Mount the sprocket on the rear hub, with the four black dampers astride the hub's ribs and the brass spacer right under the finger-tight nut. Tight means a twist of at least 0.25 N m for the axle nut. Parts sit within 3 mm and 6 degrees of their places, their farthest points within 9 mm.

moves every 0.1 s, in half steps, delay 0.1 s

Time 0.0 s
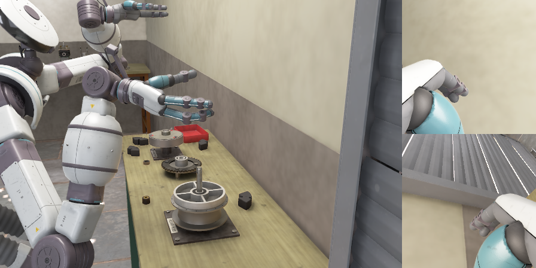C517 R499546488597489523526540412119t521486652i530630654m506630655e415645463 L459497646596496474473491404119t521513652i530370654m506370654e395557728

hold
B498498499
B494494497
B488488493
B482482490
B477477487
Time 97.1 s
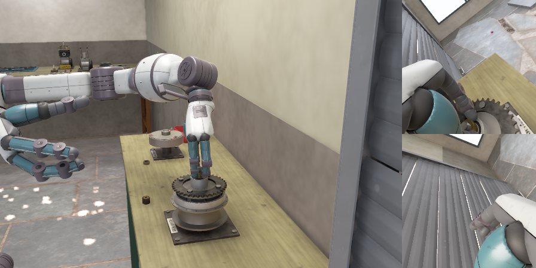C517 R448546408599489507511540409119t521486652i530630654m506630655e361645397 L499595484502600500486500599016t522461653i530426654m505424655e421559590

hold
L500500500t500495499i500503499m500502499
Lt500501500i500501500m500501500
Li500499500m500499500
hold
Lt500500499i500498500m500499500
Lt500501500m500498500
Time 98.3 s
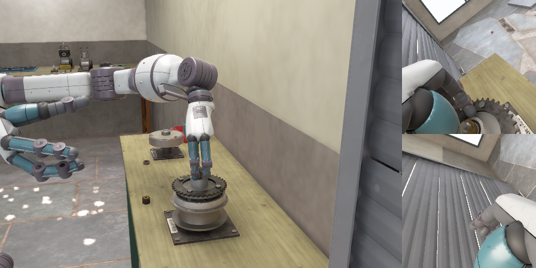C517 R448546408599489507511540409119t521486652i530630654m506630655e361645397 L499595484502600500486501599033t521469653i530416655m506415655e421559590

Lm500501500
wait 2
L500478500
L497454505500498498500t500502500i500498500m500498500e497470507
L486438528498492492500m500497500e489460552
L474438557497482488500t500502500e481464597
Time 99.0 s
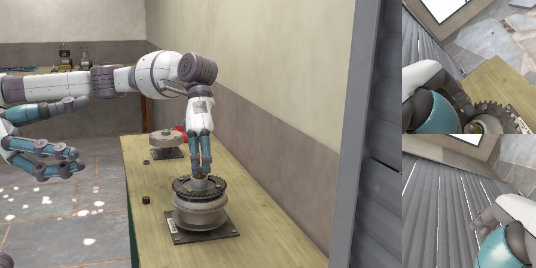C517 R448546408599489507511540409119t521486652i530630654m506630655e361645397 L498589484503600500485501599034t521469653i530415655m506415655e420554594

L462460585495474487500e469476632
L455488599492470485500e455490652
L452508602491470486500e445494650
L451520600491472486500
L453524597491472488500
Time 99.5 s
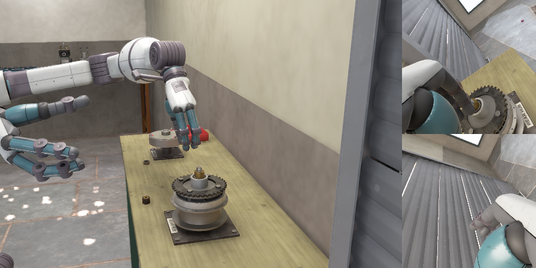C517 R448545408599489507511540409119t521486652i530630654m506630655e361645397 L488583508517598496461510591037t521471653i530414655m506413655e408550632

L455530597492470492500e434510612
L457532596491470496500e431510602
L457534596491472498500e431518592
L456536594492472500500e431526584
L458536594494470501500e429520576
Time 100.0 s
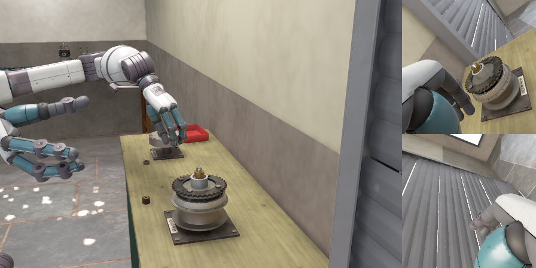C517 R448546408599489507511540409119t521486652i530630654m506630655e362646397 L475592536526596494437522574037t521471653i530414655m506413655e389555659

L458540594495470505500e430524570
L460538593494470508500e429520564
L460546593496470511500e431522557
L462538593496470511500e430512551
L462544591497470515500
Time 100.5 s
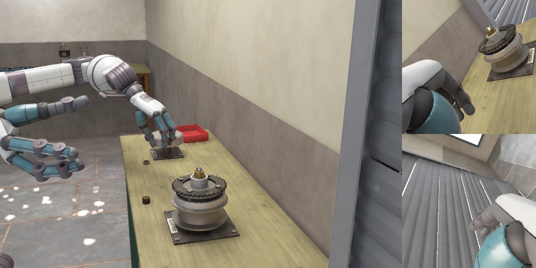C517 R448545408599489507511540409119t521486652i530630654m506630655e361645397 L465602559522597495419521555037t521471653i530414655m506413655e369561676

L462546591500470516500
L463548589502470518500
L465548588503470520500
L467546580502472518500e454502523
L471542570502476516500
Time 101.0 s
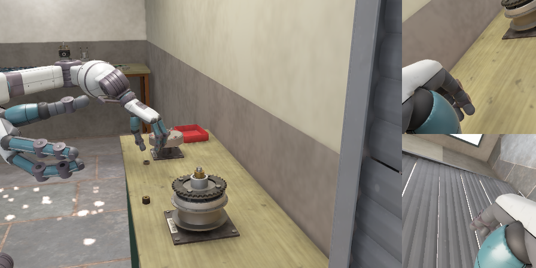C517 R448546408599489507511540409119t521486652i530630654m506630655e361645397 L454615584508600498405508529037t521471653i530414655m506413655e353564685

L479532550503484512500
L488524529
L495514513503498503500
hold
hold
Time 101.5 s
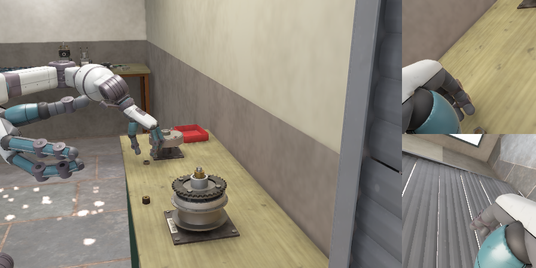C517 R448546408599489507511540409119t521486652i530630654m506630655e361645397 L450621594500600500402500519037t521471653i530414655m506413655e349565687

hold
L500512498
L500524498
L500532498
L500532500
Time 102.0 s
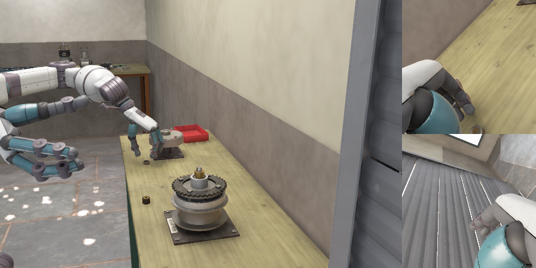C517 R448546408599489507511540409119t521486652i530630654m506630655e361645397 L450625593500600500402500520037t521471653i530414655m506413655e349567687

L500528500
L500522498
L500512498
hold
Lt500498500i500501500m500502500
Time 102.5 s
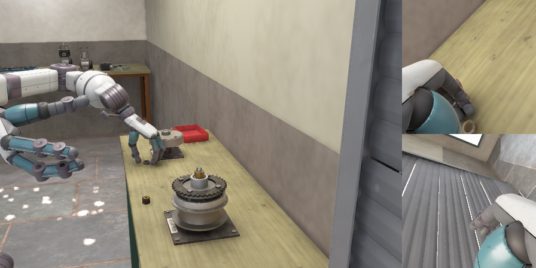C517 R448546408599489507511540409119t521486652i530630654m506630655e361645397 L450630593501600500402501520037t521471653i529414654m506413655e349569687

Lt500495500i500505500m500506500
Lt500491500i500508500m500509500
Lt500489500i500511500m500511500
Lt500489500i500511500m500506500
Lt500496500i500505500m500506500
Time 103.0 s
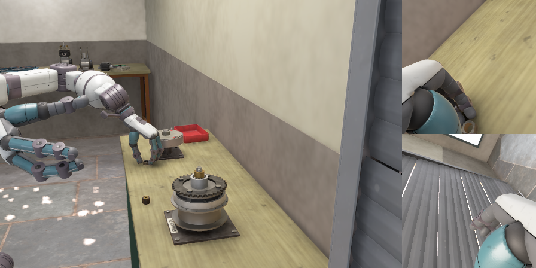C517 R448546408599489507511540409119t521486652i530630654m506630655e361645397 L449630593500600500402500520019t521463654i529424655m506424655e349569687

Lt500499499m500501499
Lt501495498i500503499m500503499
Lt501490497i500505498m500503498
Lt501487497i500506498m500504499
Li500506498m500504498
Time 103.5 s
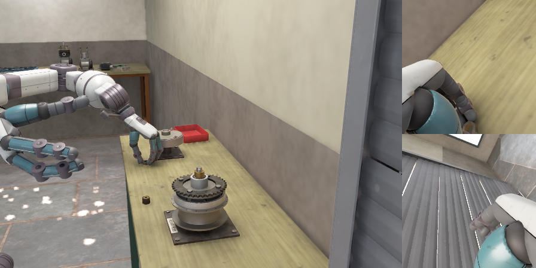C517 R448546408599489507511540409119t521486652i530630654m506630655e361645397 L450630593500600500402500520015t522461653i530426654m506425655e349569687

Li500506498
Lm500505498
hold
hold
L504486491500496498500e509488496
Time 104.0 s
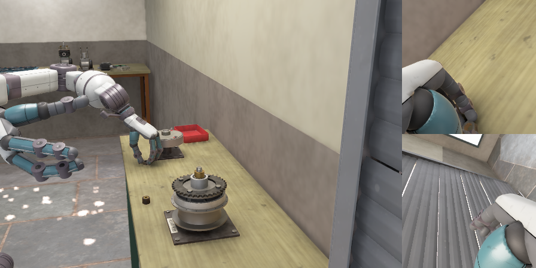C517 R448546408599489507511540409119t521486652i530630654m506630655e361645397 L449630593500600500402500520014t522461653i530427654m505425654e349569687

L512464479500492498500
L523440456500488500500
L530432435500482502500t500493498i500503499m501504499
L537432420500476500500i500504499e595468447
L538438415502476500500t500491498m501505498e599464438
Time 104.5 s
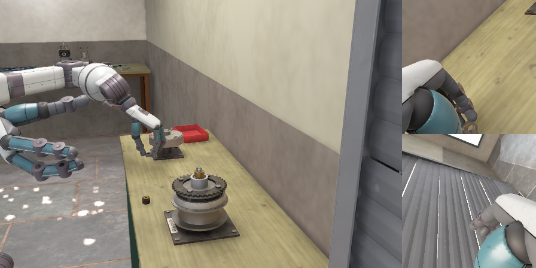C517 R448546408599489506510540409119t521486652i530630654m506630655e361645397 L456616580500600499400500505015t522461653i530427654m506425655e365563679

L539440413502476500500t500490497i499505498e602466427
L539444411500476500500t500489497i499506498e598466420
L541448410500476500500e593462413
L543446410502476500500
L540452408502478500500
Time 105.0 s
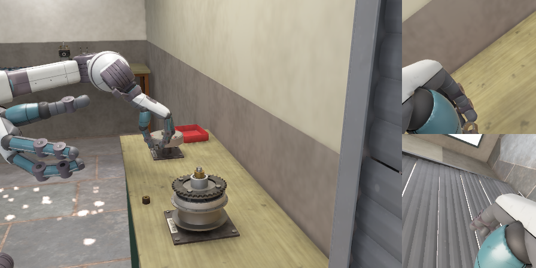C517 R448545408599489506510540409119t521486652i530630654m506630655e361645397 L467600556500600500401500483014t522460653i530427654m506425655e390553657

L542454408502478500500e577470398
L544456408500476500500e570466393
L544458406500476498500e562464389
L542458406501478498500e555464384
Re497500503 L542462406502478500500e549470382
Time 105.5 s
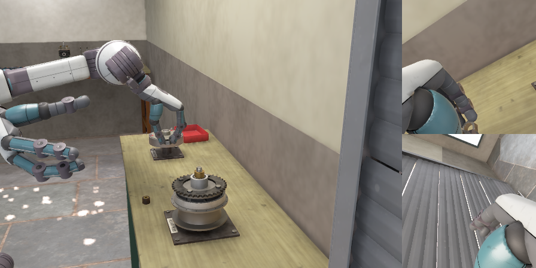C517 R448545408599489506510540409119t521486652i530630654m506630655e361645397 L479588529499600500408500460014t522460653i530427654m506425655e409544628

L543464404500476498500e545474375
L543470404500476498500e535480377
L545472403501476498500e527474370
L545476401501478498500e516456365
L544484399500478498500e509460360
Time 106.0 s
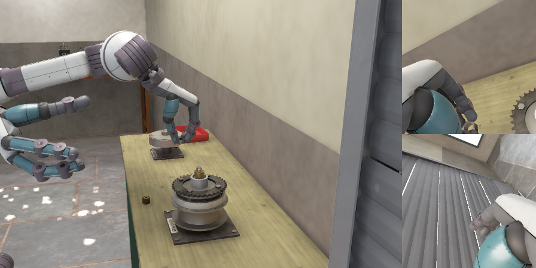C517 R448546408599489506510540409119t521486652i530630654m506630655e362645397 L490581505499600500418499442014t522460653i530427654m506425655e417536593

L545490403500476498500e504480357
L541512412500478498500
L535530428501482498500t499490497
L523538456501488498500
L512534481499494496500
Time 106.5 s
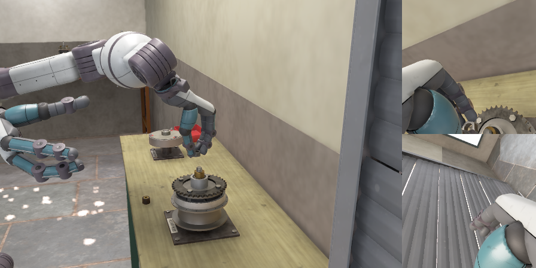C517 R448546408599489506510540409119t521486652i530630654m506630655e361645397 L499584484499600500430499428014t521461653i530427654m506425655e418538561

L505518497
L502506501500500498500t499493498i500503499
hold
hold
hold
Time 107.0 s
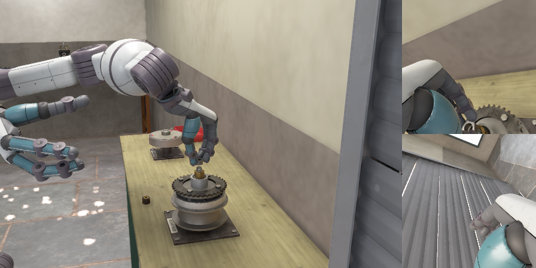C517 R448546408599489507511540409119t521486652i530630654m506630655e361645397 L500587483500600500431500428015t521461653i530427654m506425655e418539560

hold
L499500502
L499500502
L500500502
hold
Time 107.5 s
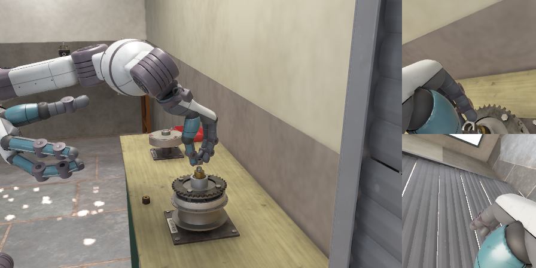C517 R448546408599489507511540409119t521486652i530630654m506630655e361645397 L500587484500600500431500428015t521461653i530427654m506425655e418540561

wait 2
L501506498500500502500
L503512497
L503514497500500502500
L500512500
L498510500
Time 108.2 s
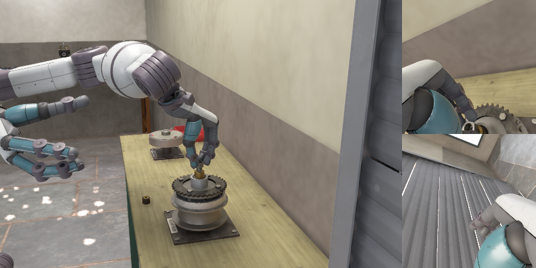C517 R448546408599489507511540409119t521486652i530630654m506630655e361645397 L501589483499600500431499428015t521461653i530427654m506425655e418541559

L500508500
hold
Lt499491498
Lt499490498i500504499m501506498
Lt499489497i500505498
L500504500500506500500
L500504500500532500500i499505499m500506497e506492542
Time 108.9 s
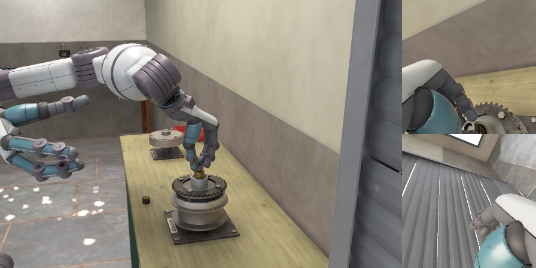C517 R448546408599489507511540409119t521486652i530630654m506630655e361645397 L500590483499600500430499428014t521460653i530427654m506425655e418542560

L500504498500562500500
L500504498498588500500e508496603
L500504498497602503500
L498502500497606503500
L498502500496606501500e498528599
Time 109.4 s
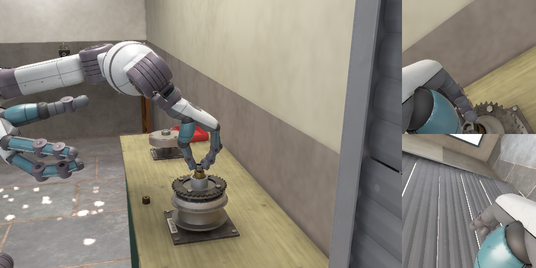C517 R448545408599489507511540409119t521486652i530630654m506630655e361646397 L500590483498600502401499489014t521460653i529428654m506425654e420543584

L498502500494598501500e497526577
L500502500494588501500
L500502500496582501500e501548533
L500502502496580501500
L500502500496580501500
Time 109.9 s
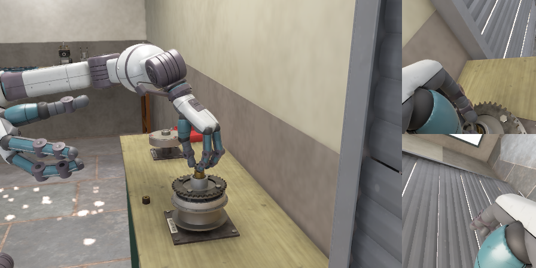C517 R448545408599489507511540409119t521486652i530630654m506630655e361645397 L499590483499600502426498567013t521461653i529428654m506426654e420552595

L502502500496580501500e507532476
L502502500496578501500
L502502500498562500500t499494498i500502499m500503499
L501500498499534502500t499499500i500501500m500499500
Lt499500500i500499500
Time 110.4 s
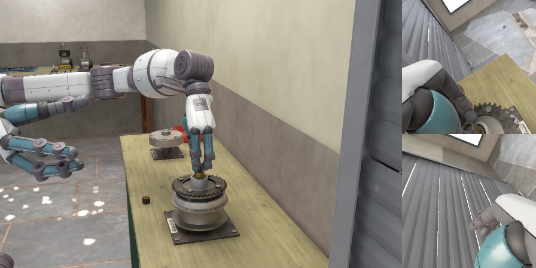C517 R448546408599489507511540409119t521486652i530630654m506630655e362645397 L499590483500600501481499598014t522462653i529428654m506426654e421559587

Lt499500500m500498500
Li500498500m500498500
Lt499500499i500498500m500498500
Lt499503499i500495500m500495500
Lt499507499i500490500m500492500
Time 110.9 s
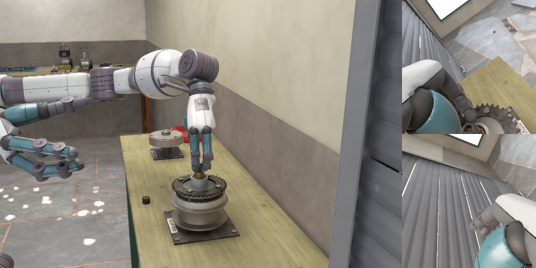C517 R448546408599489507511540409119t521486652i530630654m506630655e362646397 L499590483499600500482499598020t522465653i529426654m506423654e421559586

Lt499507500
Li500494501
Lt500500501
Lt501498500i500499500
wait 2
Lt500499500
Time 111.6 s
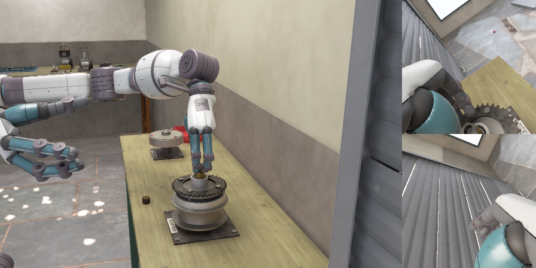C517 R448546408599489507511540409119t521486652i530630654m506630655e362646397 L499590483499600500483499598032t521468653i529416654m506416654e421559586

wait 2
L519504492500496498500
L535508484499492496500
L533508476499492496500e504490462
L524504470500492498500
L509500467500490500500t500495500
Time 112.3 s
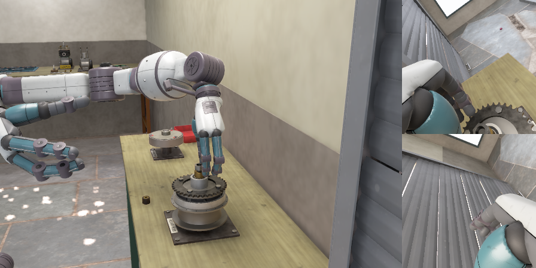C517 R448546408599489507511540409119t521486652i530630654m506630655e362645397 L506591479500600500477500597036t520472653i529416654m506416654e422558579

L496500466500490500500
L485498471500492498500t503494500
L474498477500492498500t506495500
L467500489500490500500
L468502503500490500500t507502500
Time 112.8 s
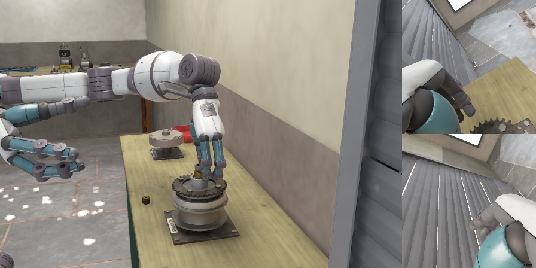C517 R448546408599489507511540409119t521486652i530630654m506630655e361646397 L502591473500600500469500595026t520463653i529416654m506416654e422557579

L475500518498490500500t504504500
L484500526498490500500t502506501
L495500532500490500500t499504501e495492542
L505502532500492500500t496505501e497492531
L517500527500492500500t495504500
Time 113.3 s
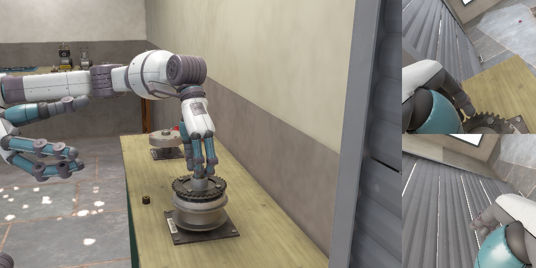C517 R448546408599489507511540409119t521486652i530630654m506630655e362646397 L499592479501600500460500592032t526468653i529416654m506416654e421556590

L528502522500492500500t494503500
L535500510500492500500t493501500
L534502498500492500500t493498499
L529502483500490500500t496496499
L521500475500490500500t498495499
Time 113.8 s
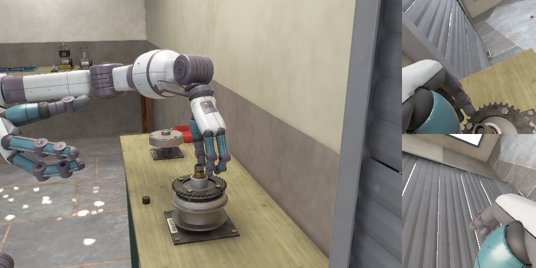C517 R448546408599489507511540409119t521486652i530630654m506630655e362646397 L507592480500600500452500588034t518471653i529416654m506416654e421556587

L507498470500492500500t501496500
L497498470500492500500
L485500473500492500500t504497500
L477500479500490498500t506498500e498486509
L469500489500490498500t508501501e497482523
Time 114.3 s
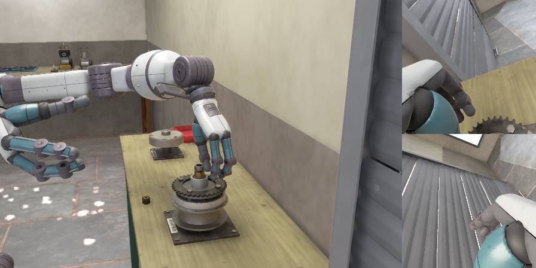C517 R448546408599489507511540409119t521486652i530630654m506630655e361645397 L506592474500600500446500584027t517463652i529416654m506416654e421554583

L466500504500490500500t508504501
L474504518500490500500t505506501
L484502528498492500500t502506501
L495502532498492500500t499505501
L503502532500490502500t498504501
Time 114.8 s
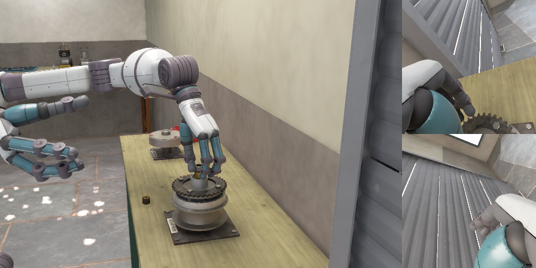C517 R448546408599489507511540409119t521486652i530630654m506630655e361646397 L500592478501600499439501579031t527468653i529416654m506416654e420552593

L517500527502492501500t496503501
L528500522500492500500t494502500
L533502511500492500500
L535502500500492500500t494496499
L529502483500492500500t496494499e503492469
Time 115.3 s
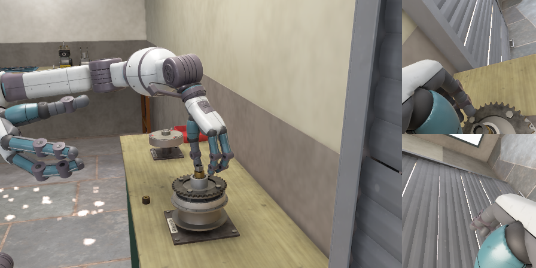C517 R448545408599489507511540409119t521486652i530630654m506630655e361645397 L506592483500600500433500574038t520474654i529416654m506416654e420552592

L521500475500490500500t498493499
L507500470501490498500t500495499
L497496470500490498500t503496499
L483498473500492500500t505496500
L475500479500492500500
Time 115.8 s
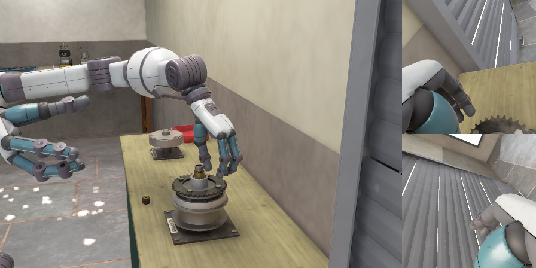C517 R448546408599489507511540409119t521486652i530630654m506630655e362646397 L508592476500600500427500568027t517464652i529416654m506416654e421550585

L469502491500490500500t506503501
L468502505500490500500t505506501
L474502518500490500500t503507501
L482502527500490500500t501508501e494484534
L494502534500492500500t498507501
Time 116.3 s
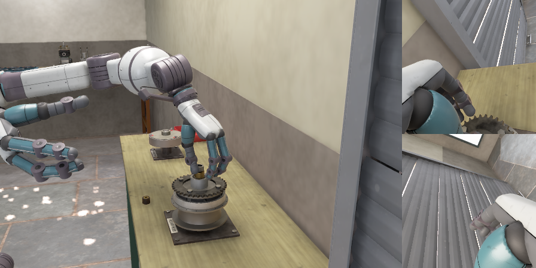C517 R448546408599489507511540409119t521486652i530630654m506630655e362646397 L501592478500600500421501562030t526466653i529416654m506416654e420547591

L502498534500492500500t497506501
L497500531500492500500t495504501
L489498525500492500500t494501500
L489500513t496499500
Lt499497499
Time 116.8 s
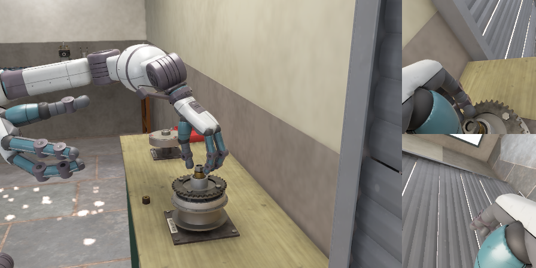C517 R448546408599489507511540409119t521486652i530630654m506630655e361646397 L500592485501600499417501556036t521472654i529416654m506416654e418546598

L498500499
Lt501497500
hold
hold
L521500501500490500500
L542502503502482501500
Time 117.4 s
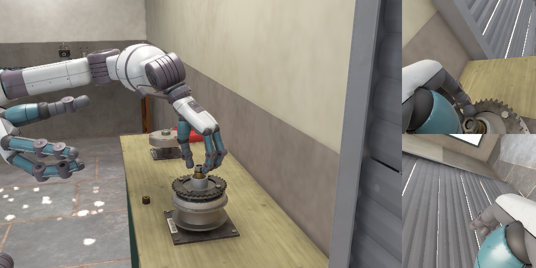C517 R448546408599489507511540409119t521486652i530630654m506630655e361645397 L500592485501600499417501556032t521468653i529416654m506416654e419546597

L545504500502480501500e504488462
L538502495500480500500
L528500489500478498500
L520500481500478498500t503495499
L510500473500480498500t504494499
